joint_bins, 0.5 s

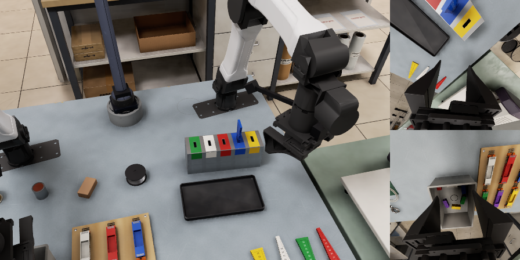R joints 0 27 72 83 88 1, 399 -294 119, -4 4 -100, 2 100 4, 75. L joints -1 14 85 79 88 17, 361 283 135, 2 -4 -100, -31 95 -5, 60. Camera 804 -86 728, -66 25 -71, 36 93 0

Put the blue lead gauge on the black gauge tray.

128 128 128 128 128 128 255 121 93 157 133 117 195 204
